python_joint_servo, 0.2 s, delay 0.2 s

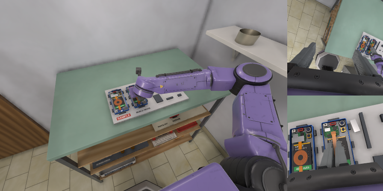R joints 104 50 71 119 34 78 56, 561 -159 46, 62 0 -78, 0 -100 0, 9. L joints 167 -9 -34 75 66 -108 -162, 506 339 384, 28 -18 -94, 17 -96 23, 94. Torso joints 635. Base. Head -22 48. Camera 123 -30 529, 62 -25 -74, -37 -93 0
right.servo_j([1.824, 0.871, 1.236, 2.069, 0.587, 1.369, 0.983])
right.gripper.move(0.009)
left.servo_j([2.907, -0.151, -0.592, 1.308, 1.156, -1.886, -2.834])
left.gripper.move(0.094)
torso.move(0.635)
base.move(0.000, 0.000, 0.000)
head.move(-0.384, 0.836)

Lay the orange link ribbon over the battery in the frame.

right.servo_j([1.810, 0.869, 1.228, 2.069, 0.570, 1.360, 0.997])
right.gripper.move(0.006)
head.move(-0.383, 0.836)
